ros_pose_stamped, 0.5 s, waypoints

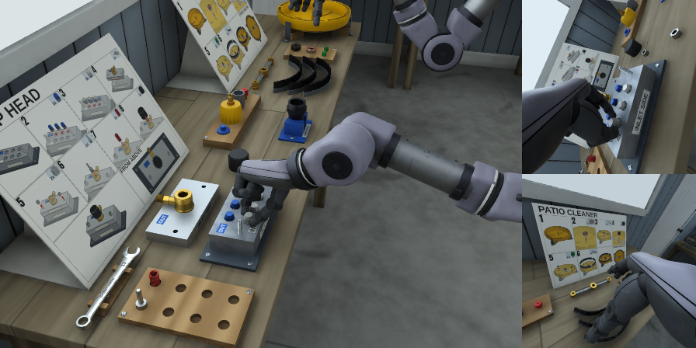R 554 -177 1076, 28 18 -94, 62 -78 3, 96, tips 15 -12 123, 26 105 124, 5 106 125, -16 106 122, -40 102 103. L 530 435 922, 39 27 -88, -81 56 -18, 6, tips 14 -30 124, 21 -58 126, 5 -45 63, -12 -43 56, -28 -41 50. Base. Camera 339 1052 1474, 21 -78 -59, -97 -26 0
right_pose: {position: {x: 0.5536, y: -0.1766, z: 1.0762}, orientation: {x: -0.929, y: -0.329, z: -0.163, w: 0.040}}
right_gripper: {position: 0.0960}
right_thumb: {thumb_x: 0.0150, thumb_y: -0.0120, thumb_z: 0.1231}
right_index: {index_x: 0.0259, index_y: 0.1054, index_z: 0.1244}
right_middle: {middle_x: 0.0050, middle_y: 0.1063, middle_z: 0.1253}
right_ring: {ring_x: -0.0161, ring_y: 0.1062, ring_z: 0.1217}
right_little: {little_x: -0.0397, little_y: 0.1020, little_z: 0.1032}
left_pose: {position: {x: 0.5295, y: 0.4346, z: 0.9222}, orientation: {x: -0.468, y: 0.850, z: 0.026, w: 0.241}}
left_gripper: {position: 0.0065}
left_thumb: {thumb_x: 0.0141, thumb_y: -0.0297, thumb_z: 0.1240}
left_index: {index_x: 0.0214, index_y: -0.0578, index_z: 0.1256}
left_middle: {middle_x: 0.0050, middle_y: -0.0446, middle_z: 0.0631}
left_ring: {ring_x: -0.0118, ring_y: -0.0434, ring_z: 0.0559}
left_little: {little_x: -0.0278, little_y: -0.0406, little_z: 0.0505}
base: {forward: 0.0000, left: 0.0000, turn_left: 0.000}

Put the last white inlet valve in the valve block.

right_pose: {position: {x: 0.5538, y: -0.1764, z: 1.0762}, orientation: {x: -0.929, y: -0.328, z: -0.163, w: 0.043}}
left_pose: {position: {x: 0.5296, y: 0.4346, z: 0.9353}, orientation: {x: -0.468, y: 0.850, z: 0.026, w: 0.241}}
left_gripper: {position: 0.0202}
left_thumb: {thumb_x: 0.0144, thumb_y: -0.0203, thumb_z: 0.1241}
left_index: {index_x: 0.0224, index_y: -0.0695, index_z: 0.1257}
left_middle: {middle_x: 0.0050, middle_y: -0.0426, middle_z: 0.0703}
left_ring: {ring_x: -0.0118, ring_y: -0.0424, ring_z: 0.0608}
left_little: {little_x: -0.0278, little_y: -0.0395, little_z: 0.0545}
base: {forward: 0.0002, left: 0.0006, turn_left: 0.000}
